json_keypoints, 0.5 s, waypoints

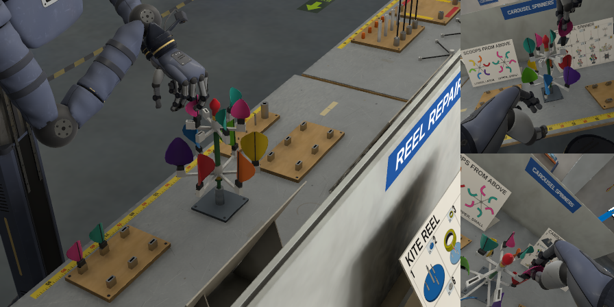R 423 33 337, 6 -2 -100, 95 -30 6, 0, tips 15 41 124, 24 51 125, 7 51 125, -11 42 56, -22 42 51. L 258 219 209, -4 -42 -91, -100 9 0, 33, tips 15 -23 125, 23 -70 125, 6 -71 125, -10 -41 66, -22 -39 60. Base. Camera 983 -1290 1139, -29 78 -55, 95 31 -5
{"right": {"points": [415.2, 34.8, 456.6, 413.1, 35.5, 336.2, 432.1, 29.6, 337.5], "thumb": [15.1, 41.2, 123.8], "index": [24.0, 50.8, 125.5], "middle": [7.0, 51.4, 125.2], "ring": [-10.5, 42.2, 56.1], "little": [-21.9, 41.7, 51.4]}, "left": {"points": [262.0, 269.1, 317.7, 231.4, 221.1, 208.8, 284.1, 216.2, 209.0], "thumb": [14.8, -22.8, 124.6], "index": [23.4, -70.3, 125.1], "middle": [6.2, -71.0, 125.3], "ring": [-10.1, -40.5, 65.9], "little": [-21.7, -39.5, 59.7]}, "base": [0.0, 0.0, 0.000]}

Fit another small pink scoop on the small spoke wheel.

{"right": {"points": [416.2, 36.0, 452.3, 414.2, 37.4, 331.9, 433.3, 31.5, 333.2], "thumb": [17.1, 56.1, 117.2], "index": [22.0, 42.8, 121.8], "middle": [5.9, 44.2, 121.7], "ring": [-10.7, 42.5, 55.8], "little": [-21.2, 40.8, 52.3]}, "left": {"points": [261.7, 268.3, 317.9, 231.2, 220.4, 209.0, 283.8, 215.5, 209.2], "thumb": [14.7, -22.5, 124.7], "middle": [6.1, -70.9, 125.8], "ring": [-10.2, -40.6, 65.9], "little": [-21.5, -39.5, 59.7]}}
